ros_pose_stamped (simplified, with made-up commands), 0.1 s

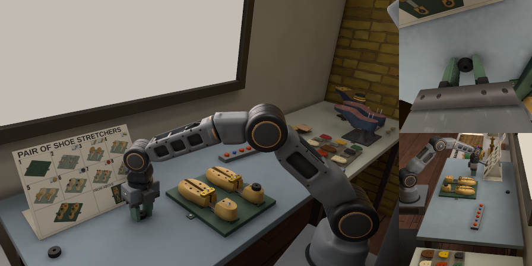R 538 283 14, 0 0 -100, -14 -99 0, 29. Base. Camera -50 773 600, 57 -72 -40, -77 -64 5
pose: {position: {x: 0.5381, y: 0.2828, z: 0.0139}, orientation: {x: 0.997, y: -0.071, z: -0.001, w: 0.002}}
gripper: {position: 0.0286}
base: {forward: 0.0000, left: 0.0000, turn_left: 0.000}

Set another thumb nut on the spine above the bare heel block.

pose: {position: {x: 0.5381, y: 0.2829, z: 0.0162}, orientation: {x: 0.997, y: -0.071, z: -0.001, w: 0.002}}
gripper: {position: 0.0181}
